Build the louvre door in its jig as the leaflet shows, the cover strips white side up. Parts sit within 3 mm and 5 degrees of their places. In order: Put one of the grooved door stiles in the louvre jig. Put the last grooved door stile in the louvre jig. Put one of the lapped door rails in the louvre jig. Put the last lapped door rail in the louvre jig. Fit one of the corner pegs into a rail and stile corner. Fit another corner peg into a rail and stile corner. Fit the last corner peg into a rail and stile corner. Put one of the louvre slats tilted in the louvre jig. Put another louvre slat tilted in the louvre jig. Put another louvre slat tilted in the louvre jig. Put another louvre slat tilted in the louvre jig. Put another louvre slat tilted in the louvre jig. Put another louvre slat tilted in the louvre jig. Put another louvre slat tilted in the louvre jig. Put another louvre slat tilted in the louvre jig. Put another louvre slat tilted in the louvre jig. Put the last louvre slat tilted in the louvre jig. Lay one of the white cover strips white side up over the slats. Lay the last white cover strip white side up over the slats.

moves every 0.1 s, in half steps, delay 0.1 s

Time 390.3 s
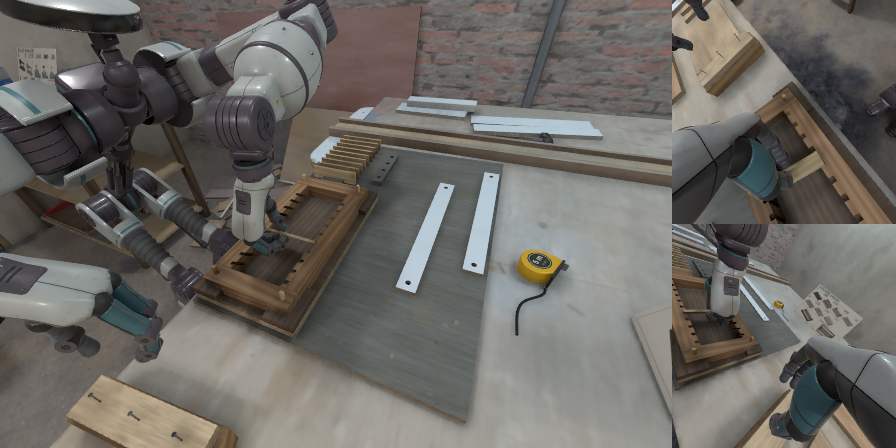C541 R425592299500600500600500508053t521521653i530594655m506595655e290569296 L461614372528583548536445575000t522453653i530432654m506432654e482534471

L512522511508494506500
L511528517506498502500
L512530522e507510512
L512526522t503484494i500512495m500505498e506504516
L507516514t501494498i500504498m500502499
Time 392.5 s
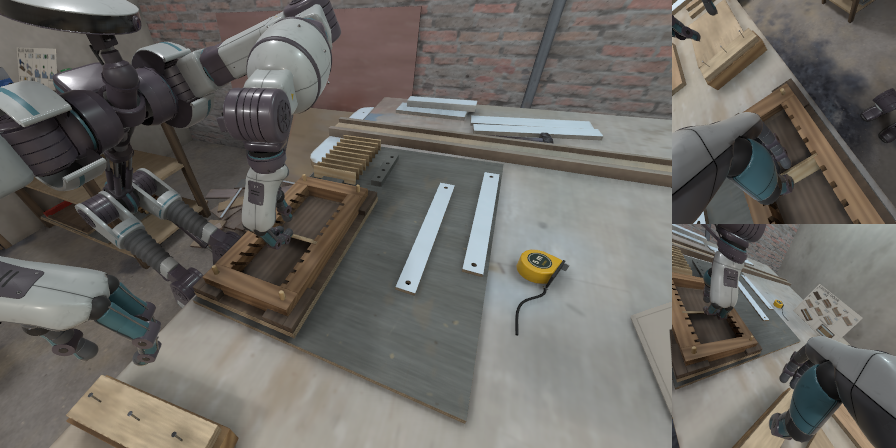C541 R424593298500600500600500508053t521521653i530594655m506595655e290569296 L465611382521586546536450578011t522458653i529426655m506426654e486535489

L540498613479500510500e519532666
L538500612479500510500e507542661
L539498610479500513500e496548664
L540500613479500513500e484548658
L541500614481500511500e473550652
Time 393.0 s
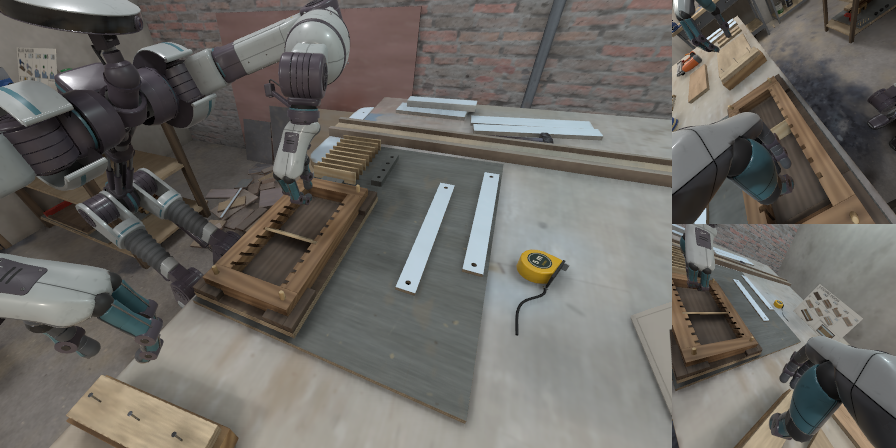C541 R424592299500600500600500508053t521521653i530594655m506595655e290569296 L475610411513596527540471587011t522458653i529426655m506426654e487545534

L540500613481500511500e461550647
L539500610481500511500e453550639
L537502609479500510500e444548631
L537510607481502511500e440548619
L534518597483502511500e443542596
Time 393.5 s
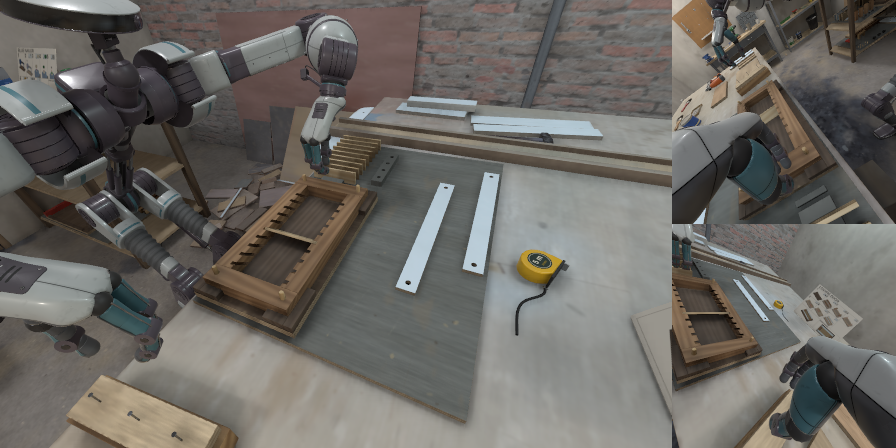C541 R425592299500600500600500508053t521521653i530594655m506595655e290569296 L485610441504600506543493590011t522458653i529426655m506426654e473559571

L523532563491500506500
L511540527496500502500
L504530505
hold
L500502500
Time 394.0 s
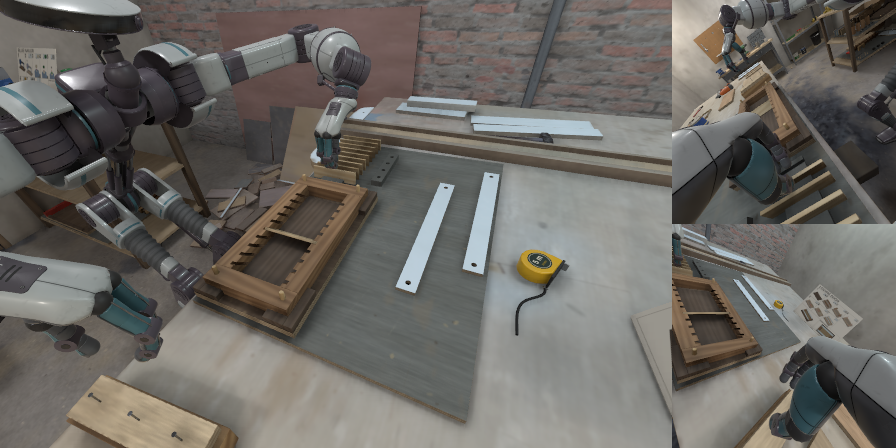C541 R425592299500600500600500508053t521521653i530594655m506595655e290569296 L489617452500600499543501590011t522458653i529426655m506426654e467564579

hold
hold
hold
hold
L499514497
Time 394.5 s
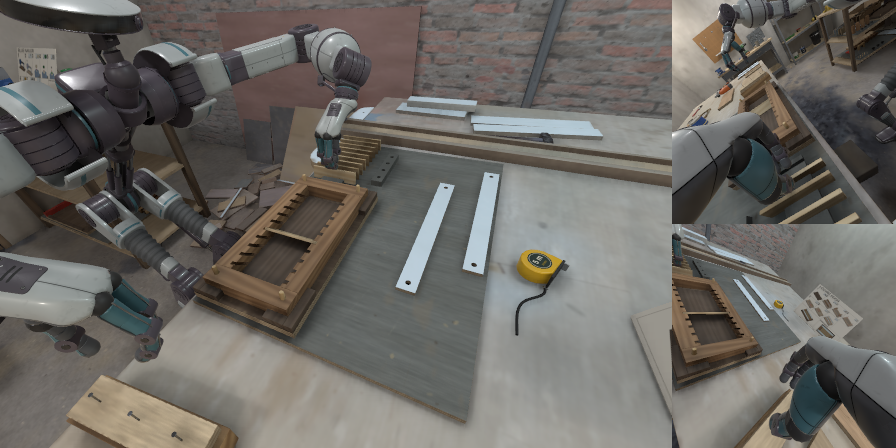C541 R425592299500600500600500508053t521521653i530594655m506595655e290569296 L489618452500600499543500590011t522458653i529426655m506426654e467564579

L499528497500498500500
L500532500
L500526500
L500516500
hold
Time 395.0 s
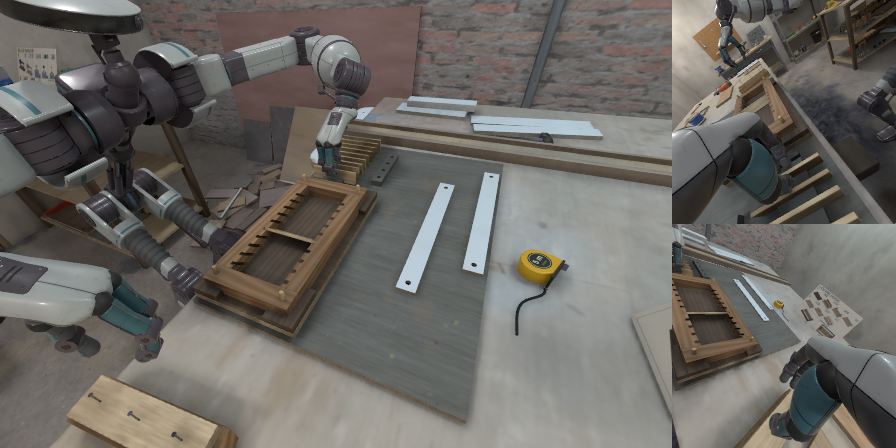C541 R425592299500600500600500508053t521521653i530594655m506595655e290569296 L489624452500600500543500590010t522457653i529426655m506426654e468567579

Lt500502501
Lt500500501i500502500m500501500
Lt500497500i500505500m500505500
Lt500496500
Lt500495500i500505500m500505500
Lt499500500i500501500m501500500
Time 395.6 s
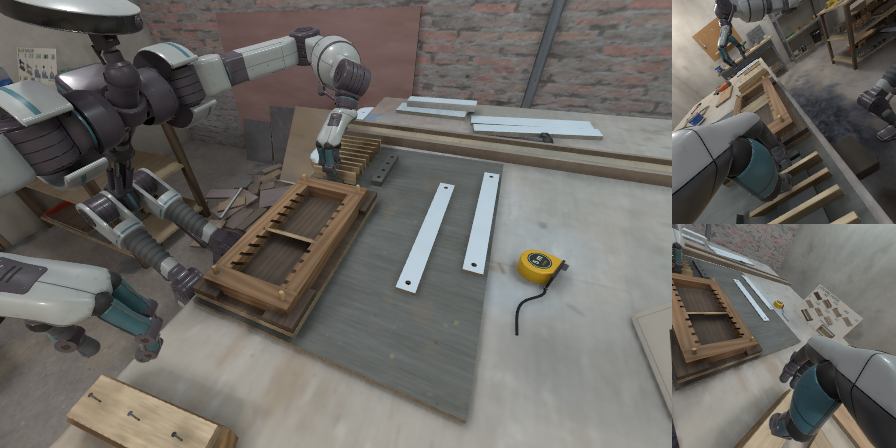C541 R425592299500600500600500508053t521521653i530594655m506595655e290569296 L489624452500600499543500590004t522455653i529430655m506430654e467567579

Lt500492497i500506498m500502499
Lt502483493i500511495m500505497
Lt503477491i500515493m500507496
Lt502479492
Li499515494m501508497
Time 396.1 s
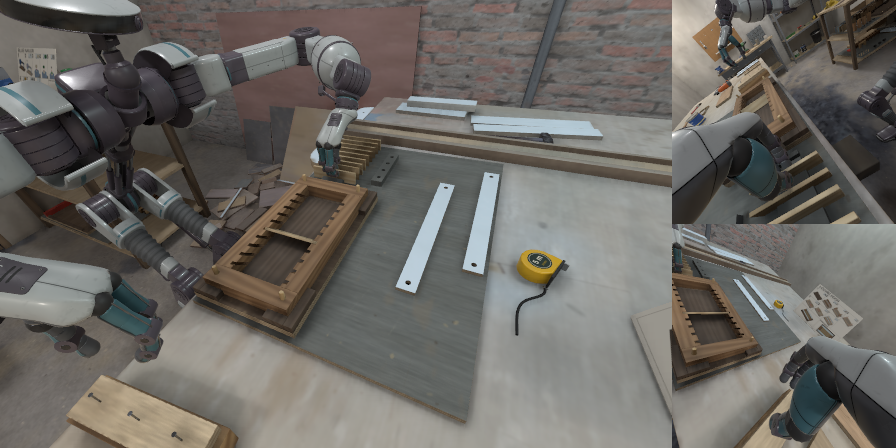C541 R425592299500600500600500508053t521521653i530594655m506595655e290569296 L489624452500600499543501590001t522452652i530432654m506431654e467567579

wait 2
L500472500
L498442499e502478494
L494420484503500499500e509464487
L487416465507500497500e520458463
L479434438512500493500e538456436
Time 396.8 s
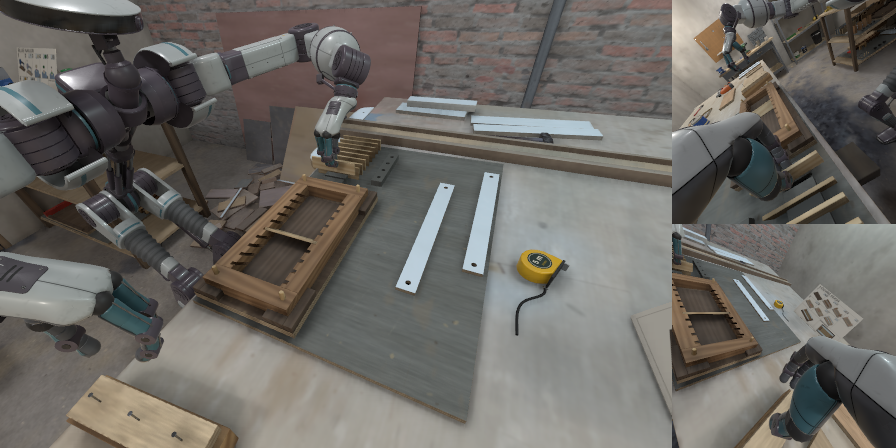C541 R425592299500600500600500508053t521521653i530594655m506595655e290569296 L488611450501600500543499591000t522452652i530432654m506431654e469560576

L471458413516502491500e551452409
L465484402519502489500e554450394
L462492398518500488500e550452382
L461498397518500488500e545454376
L460500398518502488500e536450370
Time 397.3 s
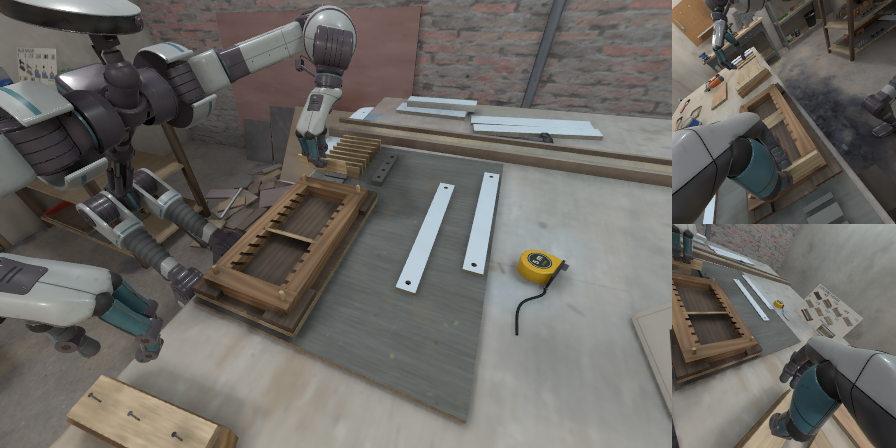C541 R425592299500600500600500508053t521521653i530594655m506595655e290569296 L480603426510598516542481589000t522452652i530432654m506431654e483547547

L462500398518502488500e527450366
L464498396515500488500e517454362
L462500398517500489500e509456361
L461498400518502488500e499456355
L460500398516502487500e489460355
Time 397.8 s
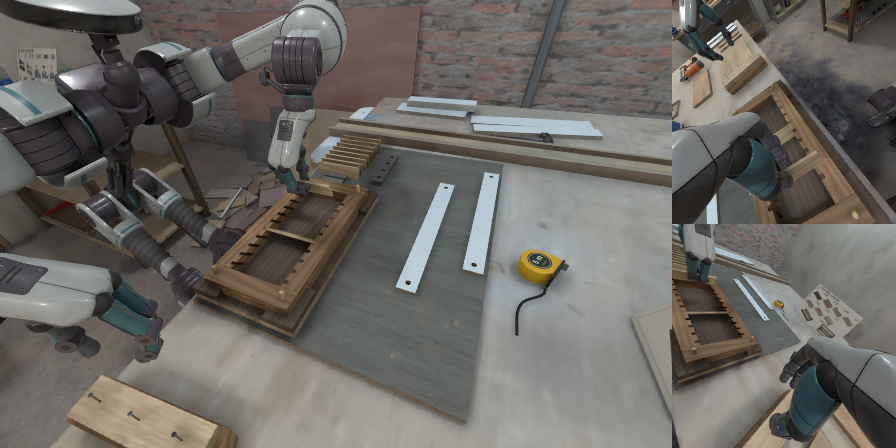C541 R425592299500600500600500508053t521521653i530594655m506595655e290569296 L471603399519592533540462583000t522452652i530432654m506431654e487534508

L461500397516502487500e479464359
L464500399518502488500e470470355
L464502399517502489500e465482361
L465512405515500488500e460490370
L468522418512500489500e460498384
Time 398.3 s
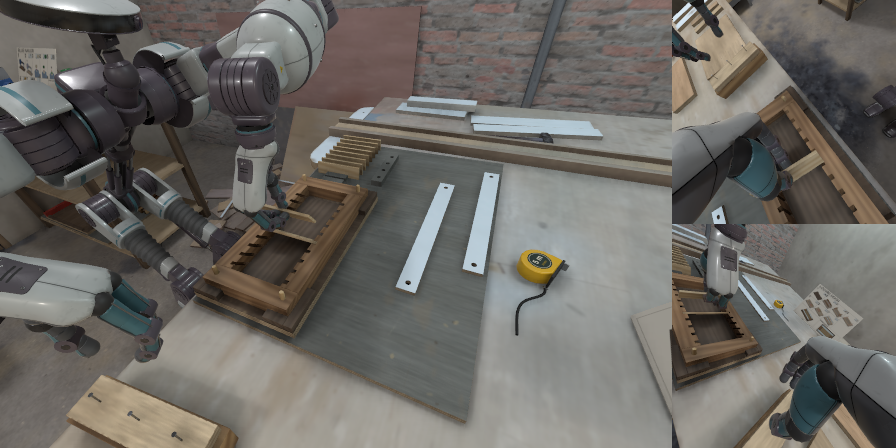C541 R425592299500600500600500508053t521521653i530594655m506595655e290569296 L462603372529583548536444575000t522452652i530432654m506431654e479528469

L480532448507502493500e475510426
L491538477502502497500e492516466
L499528497e499510490
Le502502501
Lt503480492
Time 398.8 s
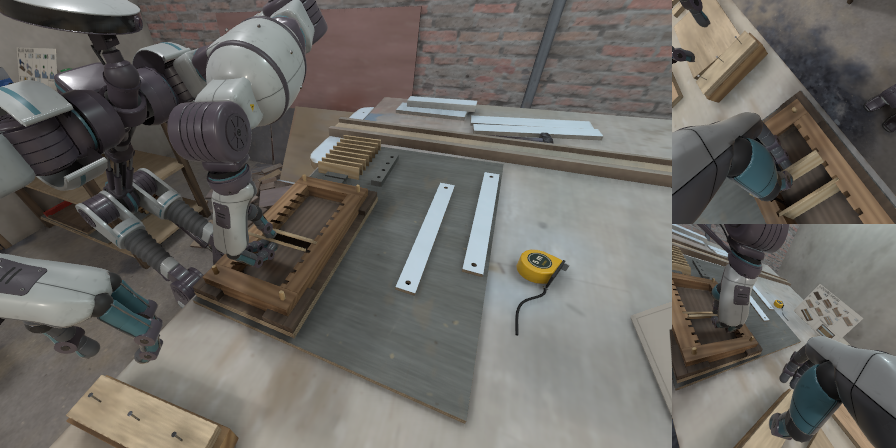C541 R425592299500600500600500508053t521521653i530594655m506595655e290569296 L458610363533579552534439571000t522452652i530432654m506431654e475530459

hold
hold
hold
L502500501
hold
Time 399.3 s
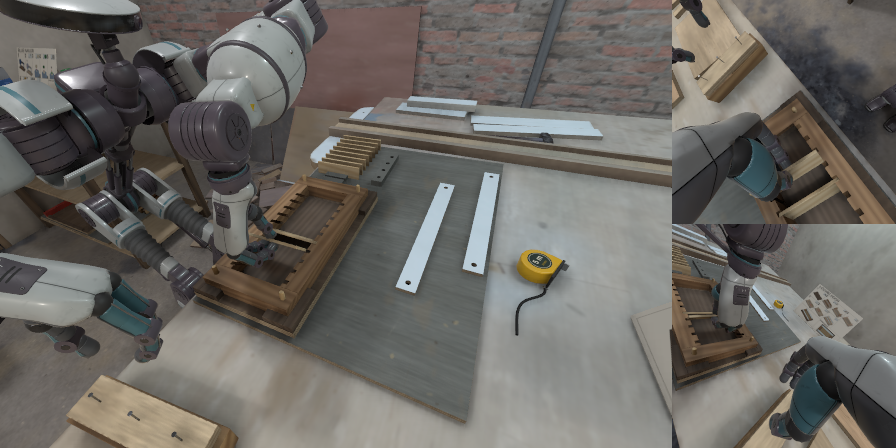C541 R425592299500600500600500508053t521521653i530594655m506595655e290569296 L458610363533579552534439572000t522452652i530432654m506431654e476530459

hold
hold
L502508504503500499500
L506516509503502499500
L506518509
L504512508
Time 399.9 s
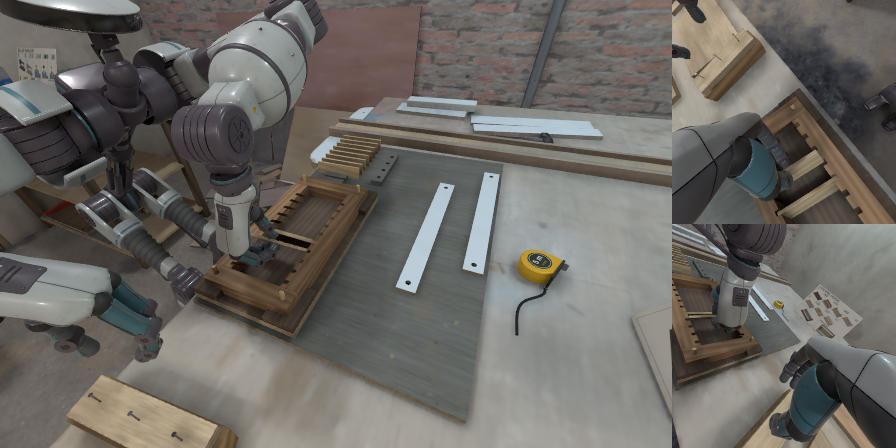C541 R425592299500600500600500508053t521521653i530594655m506595655e290569296 L459613364533578552534438571000t522452652i530432654m506431654e476532459

L498506506
L494504506
L499506504505496503500
L508512506509492508500
L512522511508492506500
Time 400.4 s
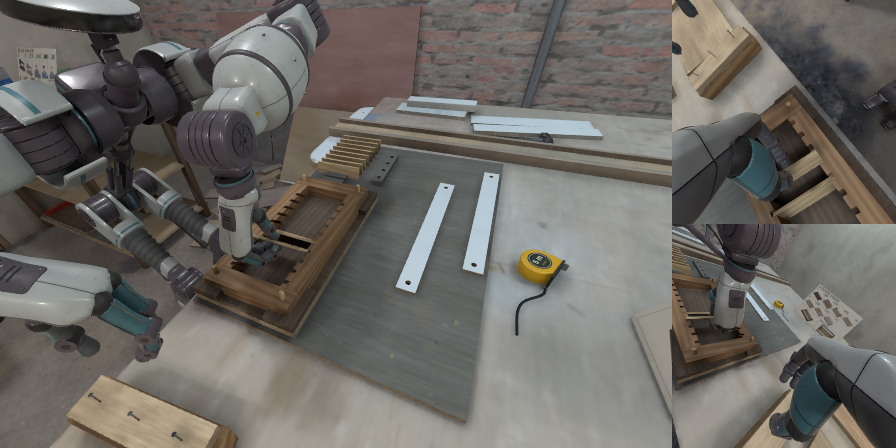C541 R424592299500600500600500508053t521521653i530594655m506595655e290569296 L459614366531578555534437570000t522452652i530432654m506431654e477534459

L512528518506496502500e505510503
L512528522e506506509
L510526524t502485495i500511496m500506497
L507516514t501495499i500504499m500502499
Lt500501500i499500500m500499500
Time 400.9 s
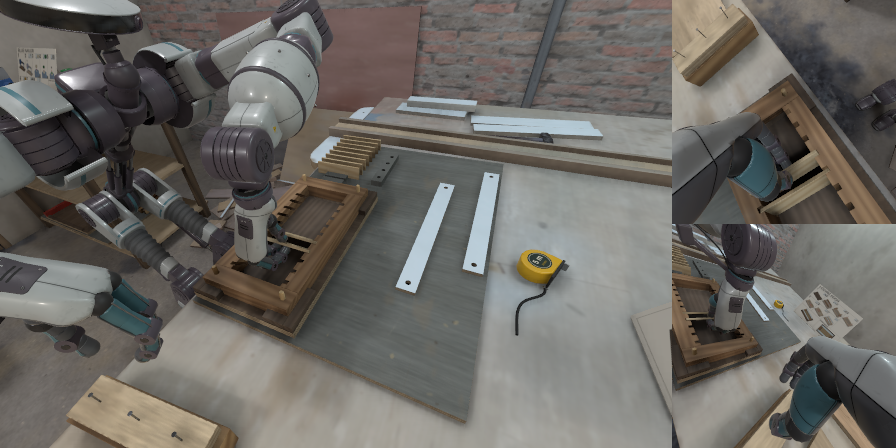C541 R424592299500600500600500508053t521521653i530594655m506595655e290569296 L462621371528576558533435568001t522452652i530431654m506431654e479536462

L500500500i499500500
Lt500501500i500499500
Lm500499500
Lt500502499i500498499m500497499
Li500498499
Lt500502500m500499500
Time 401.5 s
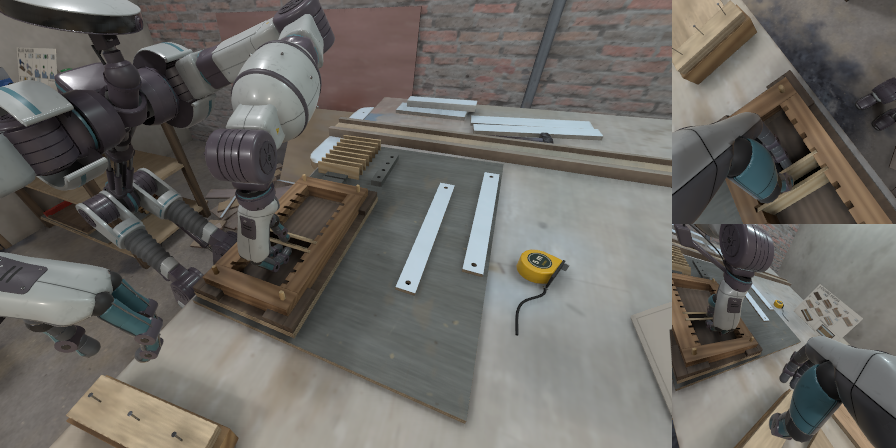C541 R425592299500600500600500508053t521521653i530594655m506595655e290569296 L462621371528576558533435569007t522456652i529428654m506427654e479536462

Lt500500501
Lt500501501i500499501m500499501
hold
Lt500502500i500499500
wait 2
L491478484
L486458474
L496450499493500503500e499476519
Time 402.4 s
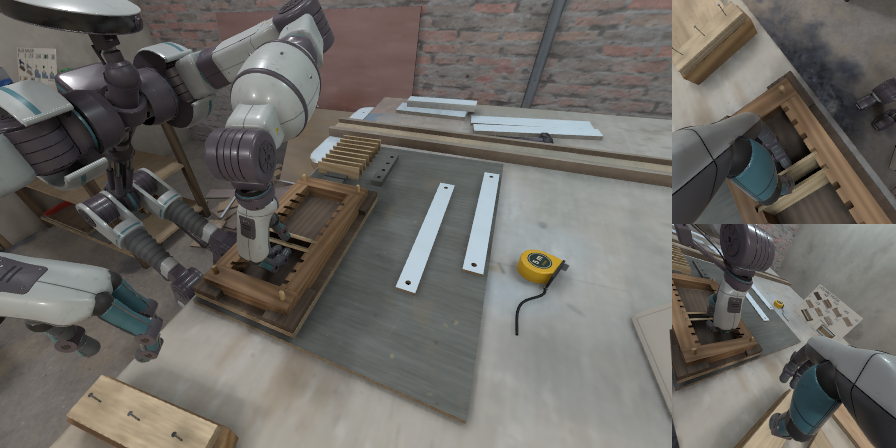C541 R425592299500600500600500508053t521521653i530594655m506595655e290569296 L461618369528576558533436569012t521458653i529426654m506426655e478535460

L509456540487500506500e520478574
L527468578482500509500e536490615
L537488599481500511500e542510639
L541498604481498511500e537518650
L538500602482498509500e528526649
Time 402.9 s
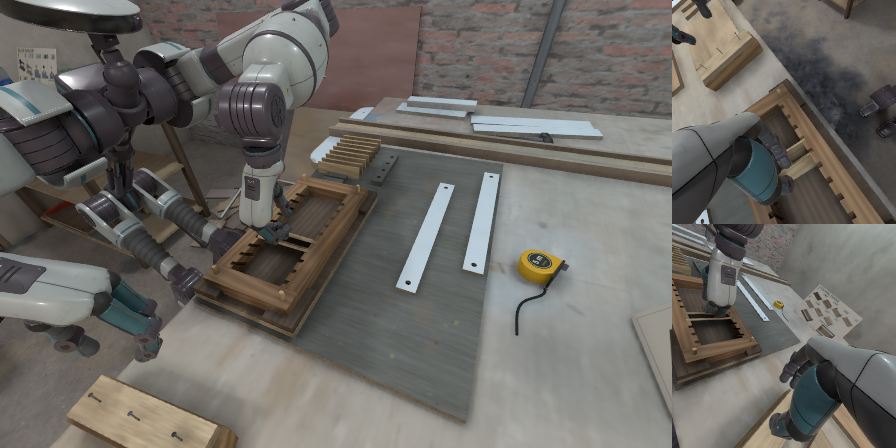C541 R425592299500600500600500508053t521521653i530594655m506595655e290569296 L466610384523585547537448577012t521458653i529426654m506426655e486534490

L538498602482500509500e517530646
L538498602482500509500e508534650
L539498603482500512500e499540646
L539498603482500512500e488540644
L538498602483498511500e479544643
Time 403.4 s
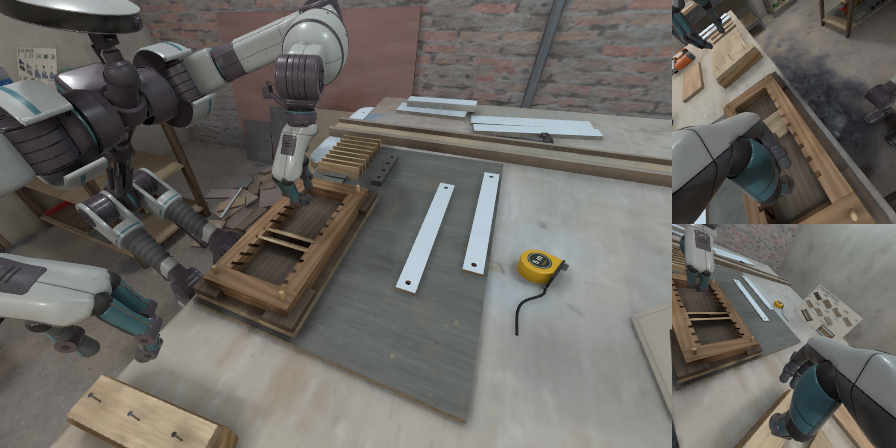C541 R425592299500600500600500508053t521521653i530594655m506595655e290569296 L475610411515594530541466585012t521458653i529426654m506426655e487543531

L538498602482498509500e469544636
L538500602482500509500e460542632
L538498602483500511500
L538500602483500511500
L539500600483500511500e442542605
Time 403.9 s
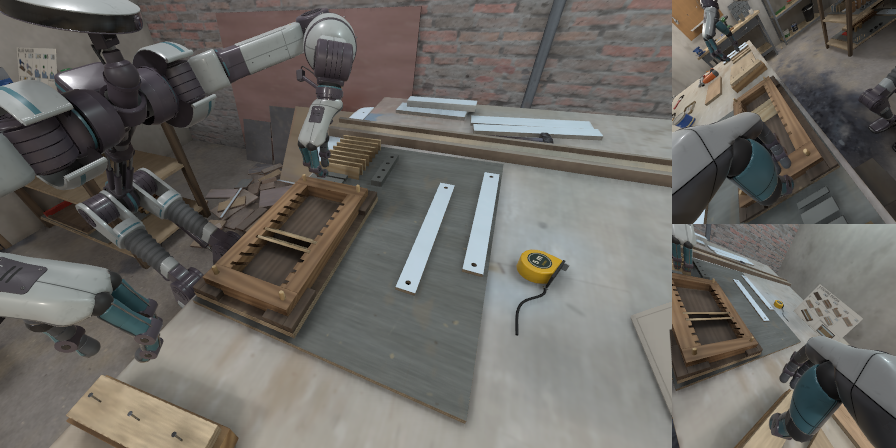C541 R425592299500600500600500508053t521521653i530594655m506595655e290569296 L485610438507599512543486589012t521458653i529426654m506426655e475556566

L536510594483500511500e443536592
L531520583484498509500e448534574
L519534554
L509538523499500502500
L503526502
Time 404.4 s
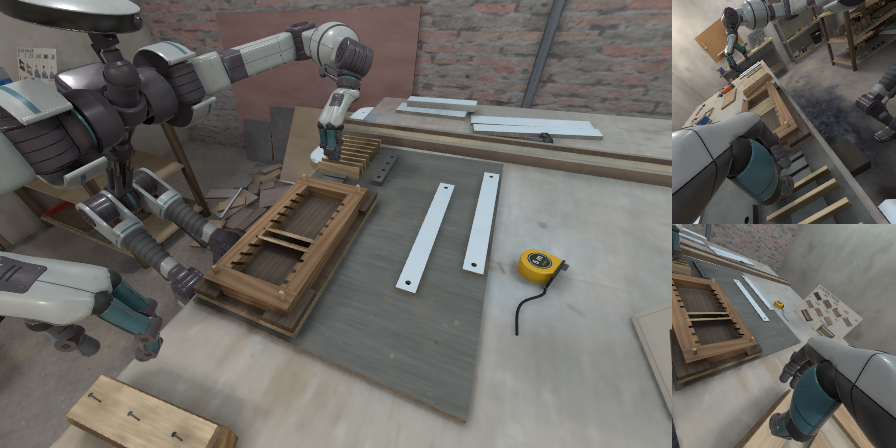C541 R424592299500600500600500508053t521521653i530594655m506595655e290569296 L492615458500600499543501591012t521458653i529426654m506426655e464564583

hold
L500500500500500500500
L499500502
hold
hold
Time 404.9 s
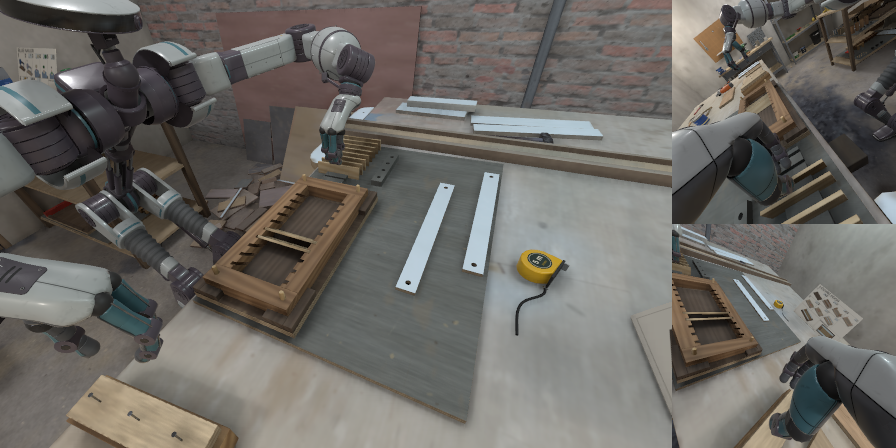C541 R425592299500600500600500508053t521521653i530594655m506595655e290569296 L492617458500600499543501590012t521458653i529426654m506426655e464564583

hold
L500516500
L502530501
L502534501
L500526500
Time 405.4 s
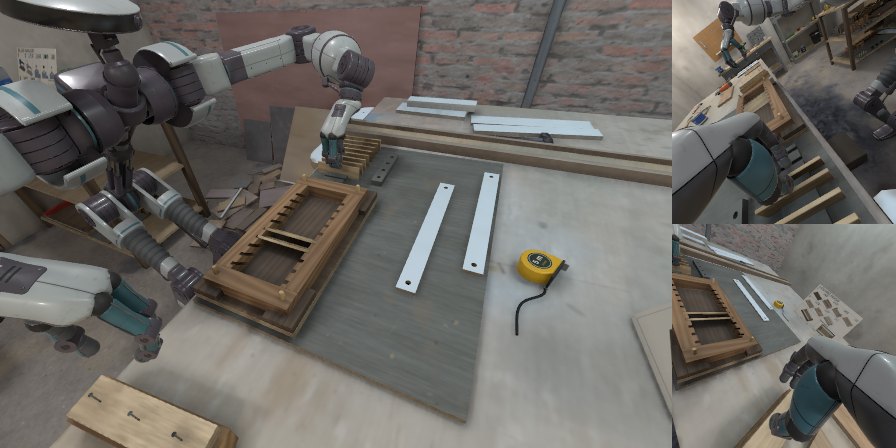C541 R425592299500600500600500508053t521521653i530594655m506595655e290569296 L492622458500600500543500590011t521458653i529426654m506426655e464566583

L498514499t500500501
L500506500
Lt500502501
Lt500499500i500503500m500504499
Lt500496500i500504500m500506499
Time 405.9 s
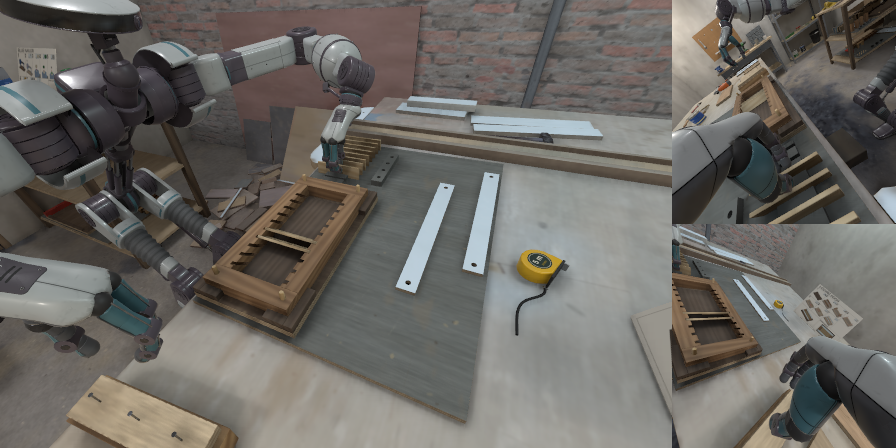C541 R425592299500600500600500508053t521521653i530594655m506595655e290569296 L492624458500600500543500590009t522456653i529427654m506427655e464567583

Li500504500m500505500
Lt500496500i500504500m500501500
Lt500501500i500504500m500499500
L500500500t500496498i500502499m500502499
Lt501487496i500507497m500505498
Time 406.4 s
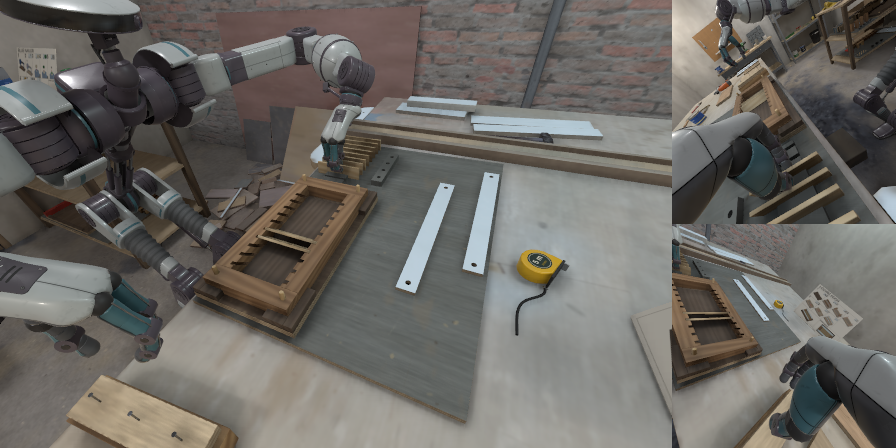C541 R425592299500600500600500508053t521521653i530594655m506595655e290569296 L492624458500600499543500590004t522455653i530431655m506430654e464567583

Lt502478492i500512495m500508497
Lt502477491i500514494
Lm500508496
Lt502479492
hold
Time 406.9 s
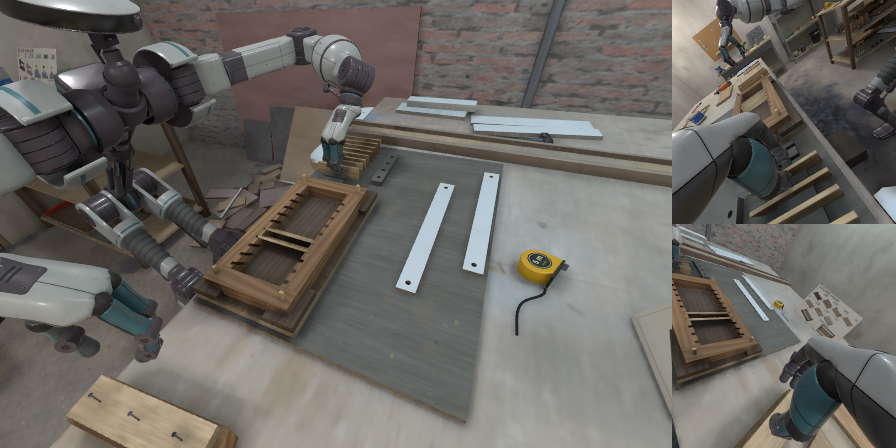C541 R425592299500600500600500508053t521521653i530594655m506595655e290569296 L492624458500600499543500590000t522452652i530431654m505431654e464567583

hold
L500470500e499488502
L499440497e501478498
Re500498500 L492418483503500499500e510470485
L486416464507500497500e525466466
L477434434512500493500e540456440
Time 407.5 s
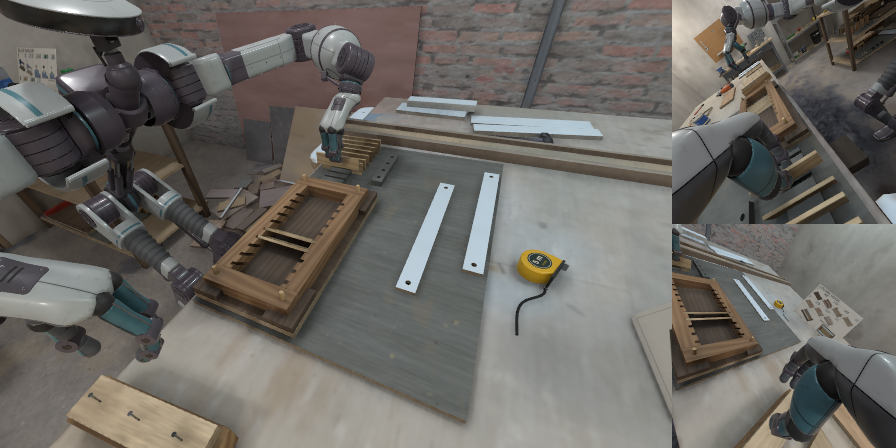C541 R425592299500600500600500508053t521521653i530594655m506595655e290569296 L491611456501600500543499590000t522452652i530431654m505431654e467561580

L468464411514500493500e552456419
L462482398516502491500e556454402
L461494397517502489500e553454391
L461498397515500488500e548456385
L461498397515500488500e540452382
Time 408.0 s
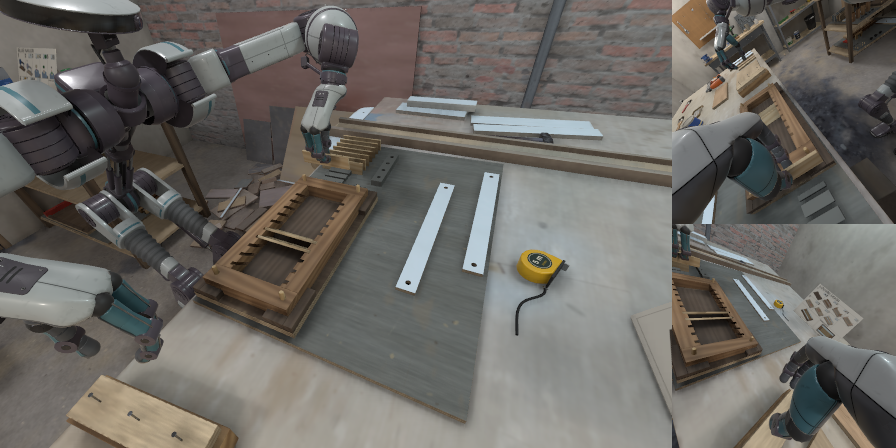C541 R425592299500600500600500508053t521521653i530594655m506595655e290569296 L483604432509598515543483589000t522452652i530431654m505431654e481548553

L461498397514502490500e533452375
L459500396514502490500e526454368
L461500397515500488500e518458365
L461498397515500488500e509458361
L460500398514500490500e499460362
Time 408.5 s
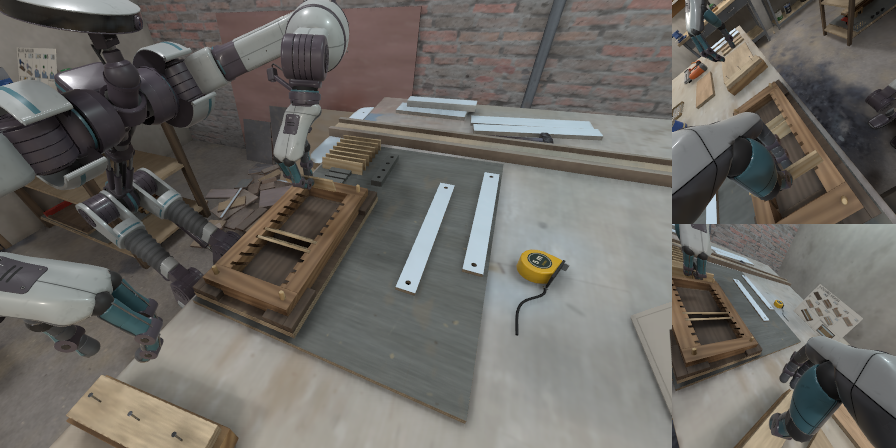C541 R425592299500600500600500508053t521521653i530594655m506595655e290569296 L473603405518594530540465585000t522452652i530431654m505431654e487536516

L458500397514502490500e490464364
L460500398515502488500e481468360
L461500397515502488500e472472358
L461500397515500488500e465480361
L460502398514500490500e457486363
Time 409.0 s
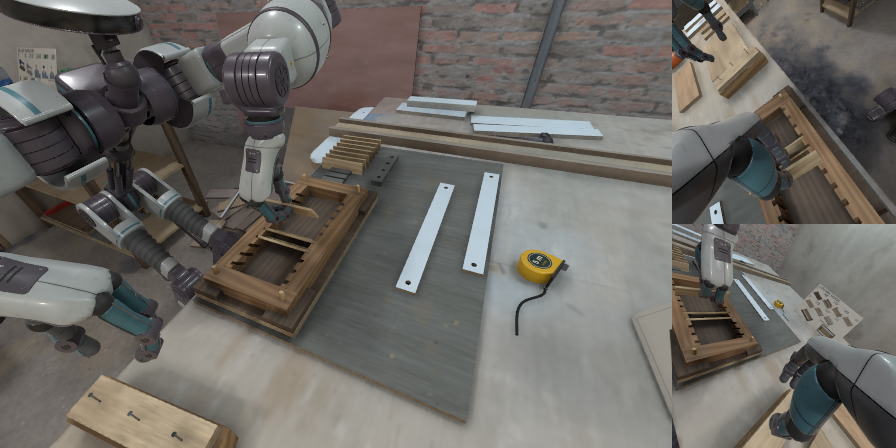C541 R425592299500600500600500508053t521521653i530594655m506595655e290569296 L462603374527585545537448577000t522452652i530431654m505431654e481528477

L464512403514502490500e453494372
L469520414511502491500m501509496e454504385
L479532445507502493500e470510427
L491540477
L499526497
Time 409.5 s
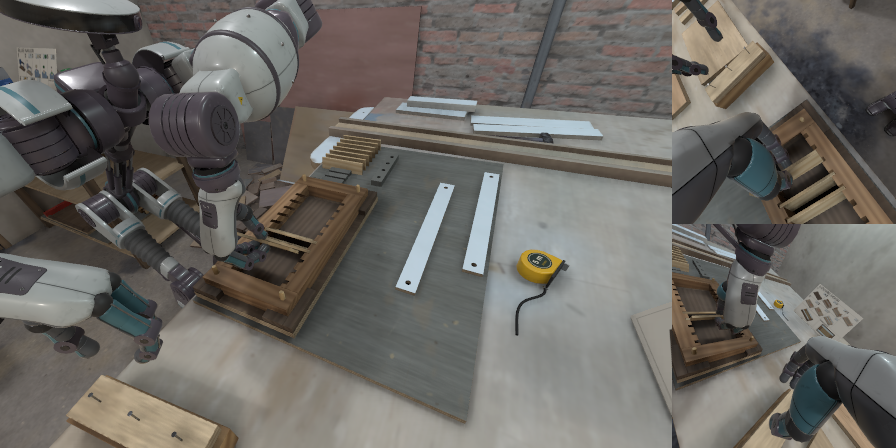C541 R424593299500600500600500508053t521521653i530594655m506595655e290569296 L455608356533578553534438571000t522452652i530431654m506431654e472530452

hold
hold
L500500500500500500500
L500502500
hold
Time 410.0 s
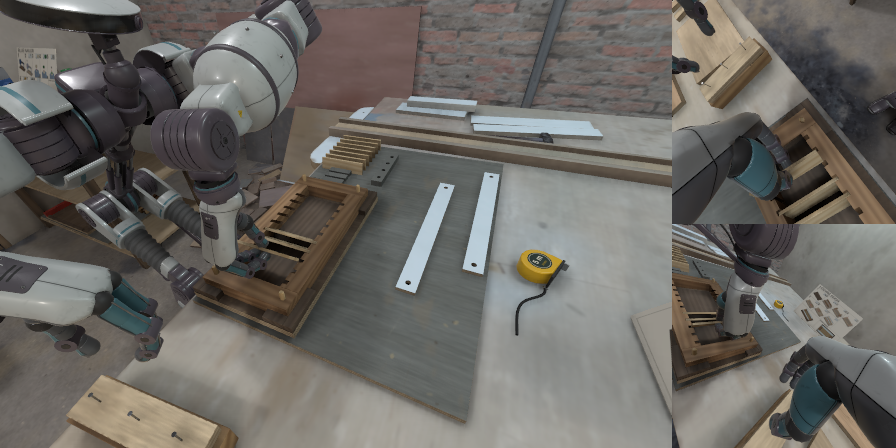C541 R424592299500600500600500508053t521521653i530594655m506595655e290569296 L455610356533579552534439571000t522452652i530431654m506431654e472530452

hold
hold
hold
L502508504504500498500
L506514506507500497500
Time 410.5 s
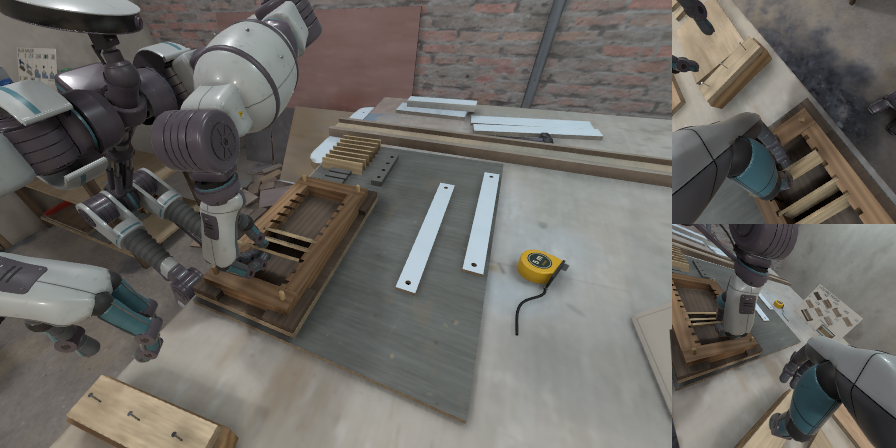C541 R425592299500600500600500508053t521521653i530594655m506595655e290569296 L455611357533578553533438571000t522452652i530431654m506431654e472531452

L506516506507500497500
L501512506
L496508507
L494504506499500502500
L501504506500496507500
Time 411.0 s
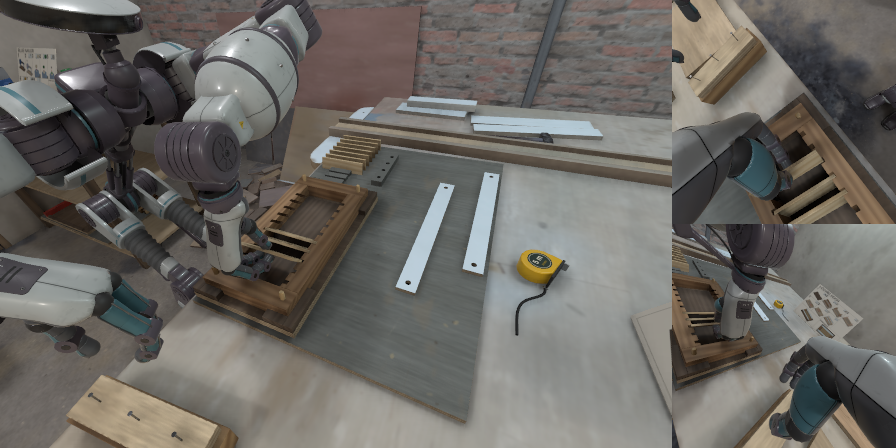C541 R425592299500600500600500508053t521521653i530594655m506595655e290569296 L455613359534576555533436569000t522452652i530431654m506431654e472532452

L510508507501492510500
L512516511498494511500
L508520513494498508500e518514527
L509520516492500504500e518508531
L508518517492500504500t502485495i499511496m501507497e518508534
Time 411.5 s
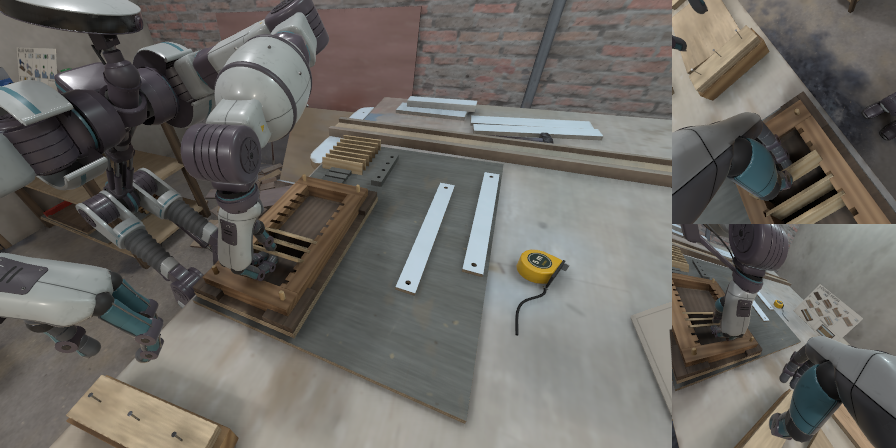C541 R425592299500600500600500508053t521521653i530594655m506595655e290569296 L457617362526580554535440572000t522452652i530431654m506431654e477535457

L505512511t501495499i499504499m500502499
Lt500501500i500500499m500500499
Li501500500m500499500
Lt500501500i501499500
Li500499500m500499500
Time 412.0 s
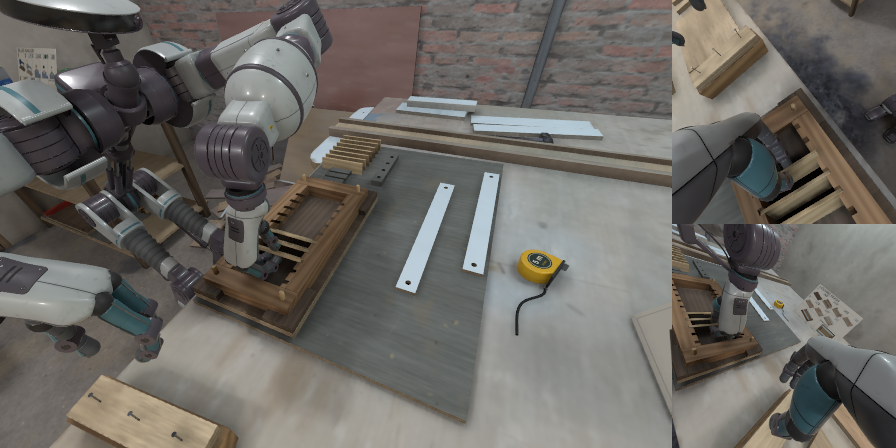C541 R425592299500600500600500508053t521521653i530594655m506595655e290569296 L458619363525582552536443574004t522454653i531429655m506430655e478536460

Lt500502500i500498500m500497500
Lt500503499i500497499m500496499
Li500498499
Lt500501500i499500500m499496500
Li500501500m499496500
L497496491
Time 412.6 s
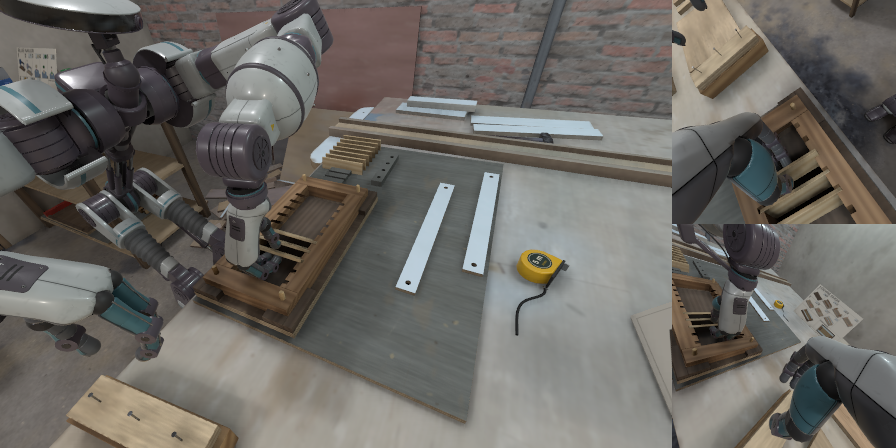C541 R425592299500600500600500508053t521521653i530594655m506595655e290569296 L458619363525582551536443574009t521457652i530427654m506428654e478536460

L494490484t500499500m500496500
L493490486m500495501
Lm500497501
L500500500m500498501
Lm500499501
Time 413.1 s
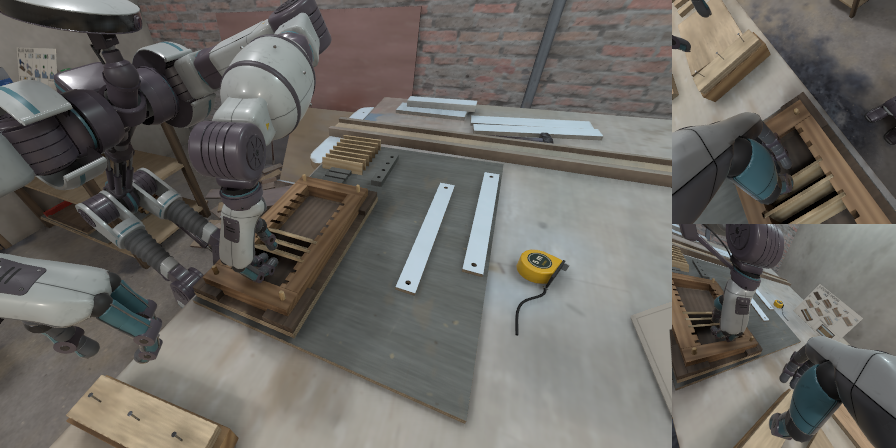C541 R424592299500600500600500508053t521521653i530594655m506595655e290569296 L457617361525582552536443574009t521456652i531428654m505425654e477536458

hold
Lm500501500
hold
Lm500501500
L500496500
L498478496497500501500
L499460502494500501500t500501501i499499501
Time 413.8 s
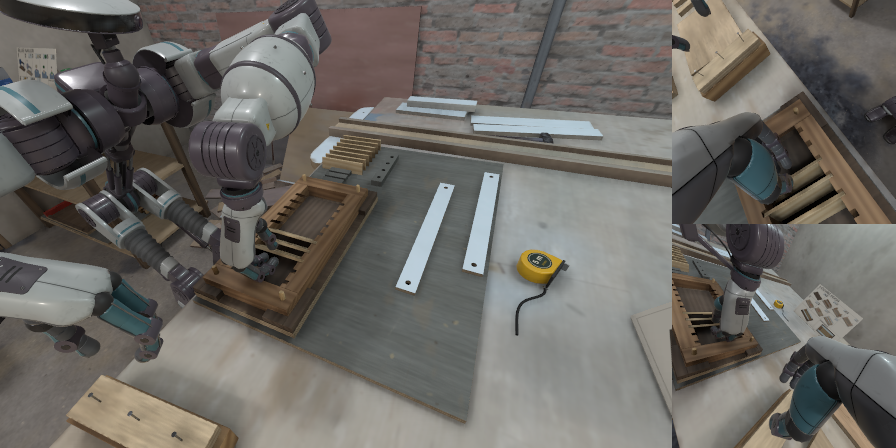C541 R425592299500600500600500508053t521521653i530594655m506595655e290569296 L457617361525582552536443574009t521456652i531428654m506426655e477535458

L514466543491500503500t500502501e522486565
L531484586488498507500i499499501e539492615
L542496610484498509500i500499500e544504643
L545498612484500509500e538512648
L544498611484500509500e530522653
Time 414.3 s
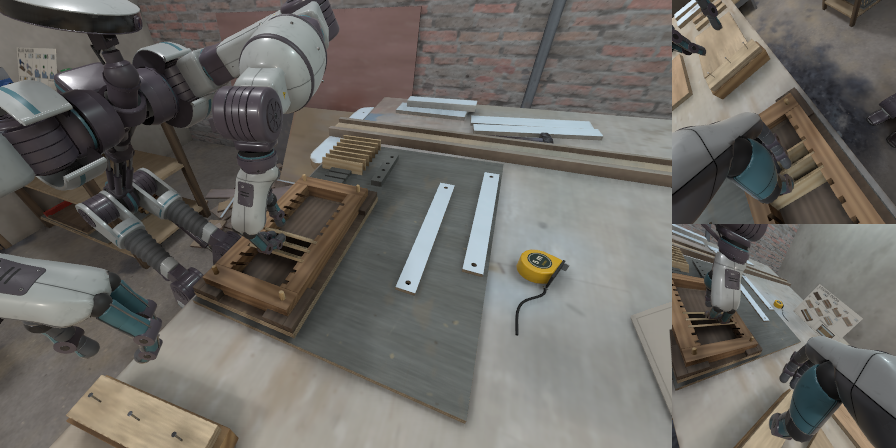C541 R425592299500600500600500508053t521521653i530594655m506595655e290569296 L463611378521588542538453580011t521458653i530426655m506426655e486534487

L541498607484500509500e521530651
L540498609486500510500e511532649
L542496610486498510500e500534647
L542498610486498510500e490536648
L542498610486500507500e480536641
